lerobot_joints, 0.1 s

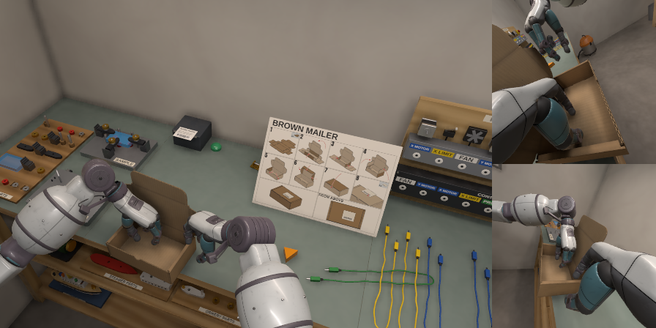R joints 72 43 -45 97 89 -63 -19, 733 -106 116, -8 29 -95, 53 82 21, 24, tips 21 27 153, 22 88 154, 9 54 92. L joints 63 19 -25 85 63 -91 -48, 760 85 23, -1 0 -100, -19 98 0, 20, tips 22 -30 153, 23 -86 154, 9 -54 91. Torso joints 472. Base. Camera 195 -451 1009, 69 26 -68, 38 -92 3
{"right_j1.pos": 71.9, "right_j2.pos": 42.8, "right_j3.pos": -45.1, "right_j4.pos": 97.0, "right_j5.pos": 89.1, "right_j6.pos": -62.6, "right_j7.pos": -19.1, "right_grip.pos": 20, "right_thumb_x.pos": 20.9, "right_thumb_y.pos": 27.1, "right_thumb_z.pos": 152.7, "right_index_x.pos": 22.2, "right_index_y.pos": 88.4, "right_index_z.pos": 154.4, "right_middle_x.pos": 9.0, "right_middle_y.pos": 54.4, "right_middle_z.pos": 92.3, "left_j1.pos": 63.0, "left_j2.pos": 19.0, "left_j3.pos": -24.9, "left_j4.pos": 85.1, "left_j5.pos": 63.0, "left_j6.pos": -91.1, "left_j7.pos": -48.4, "left_grip.pos": 16, "left_thumb_x.pos": 21.7, "left_thumb_y.pos": -30.1, "left_thumb_z.pos": 152.6, "left_index_x.pos": 22.6, "left_index_y.pos": -85.8, "left_index_z.pos": 153.8, "left_middle_x.pos": 8.9, "left_middle_y.pos": -54.4, "left_middle_z.pos": 91.0, "t1.pos": 472.3, "forward.pos": 0.0, "left.pos": 0.0, "turn_left.pos": 0.0}

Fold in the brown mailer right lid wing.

{"right_j1.pos": 71.2, "right_j2.pos": 44.7, "right_j3.pos": -44.1, "right_j4.pos": 97.7, "right_j5.pos": 87.1, "right_j6.pos": -60.8, "right_j7.pos": -10.7, "right_grip.pos": 20, "right_thumb_x.pos": 21.1, "right_thumb_y.pos": 27.8, "right_thumb_z.pos": 152.6, "right_index_x.pos": 21.8, "right_index_y.pos": 88.3, "right_index_z.pos": 154.3, "right_middle_x.pos": 9.0, "right_middle_y.pos": 53.9, "right_middle_z.pos": 92.1, "left_j1.pos": 62.5, "left_j2.pos": 19.0, "left_j3.pos": -25.3, "left_j4.pos": 84.3, "left_j5.pos": 62.5, "left_j6.pos": -90.5, "left_j7.pos": -49.2, "left_grip.pos": 19, "left_thumb_x.pos": 21.7, "left_thumb_y.pos": -27.9, "left_thumb_z.pos": 153.2, "left_index_x.pos": 22.3, "left_index_y.pos": -87.3, "left_index_z.pos": 155.0, "left_middle_x.pos": 8.8, "left_middle_y.pos": -54.4, "left_middle_z.pos": 91.1, "t1.pos": 471.4, "forward.pos": -0.1, "left.pos": 0.0, "turn_left.pos": 0.0}
